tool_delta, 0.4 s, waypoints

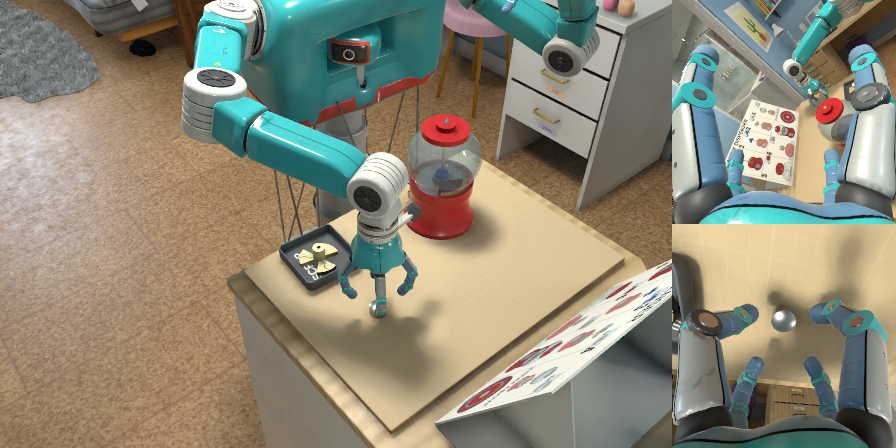R 35 797 706, 0 100 -2, 5 -2 -100, 62, tips 0 -38 123, 38 0 123, 0 38 124, -38 0 124. L 277 454 1113, -60 7 -79, -80 0 60, 126, tips 0 73 123, 73 0 123, 0 -73 123, -73 0 123. Camera 863, -3 68 73, 100 4 0

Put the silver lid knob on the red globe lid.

R503498538500500500479t500508499i492500499m500490498r510500498 L500500500
